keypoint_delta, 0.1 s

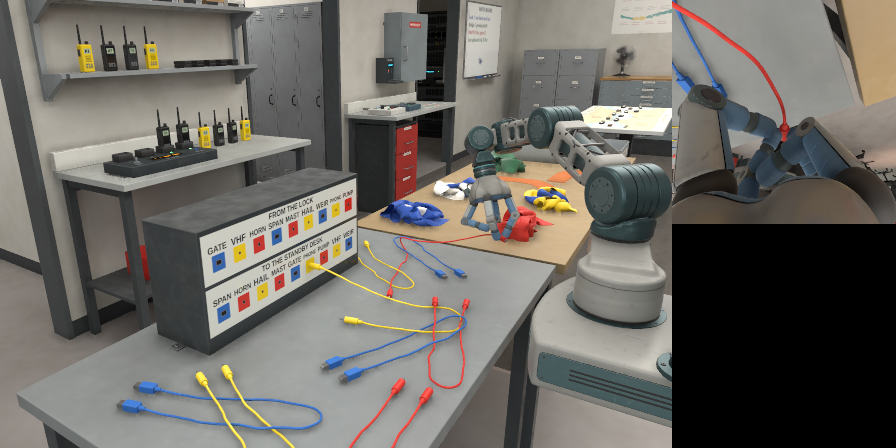R 422 478 1329, 15 91 -40, 89 -30 -35, 24, tips 0 -25 127, -23 0 99, 0 18 156, -17 0 155. Base. Camera 571, -1 31 95, 100 2 0

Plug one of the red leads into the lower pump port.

R505543502512496495487505505t500500500i500500500m500480489r519500489 B500500500
